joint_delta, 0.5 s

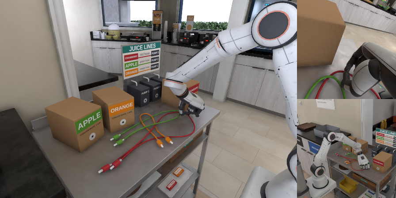R joints 9 25 106 -65 74 124, 566 -234 9, 18 -12 -97, -54 -84 0, 0, tips 25 56 155, 26 76 158, 9 62 91, -14 58 81, -31 59 73. Torso joints 466. Base. Camera 172 521 504, 62 -66 -44, -72 -69 2

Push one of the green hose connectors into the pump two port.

R471522480513519513500t500505498i501494497m500503497r499503498l500500499 B500500500
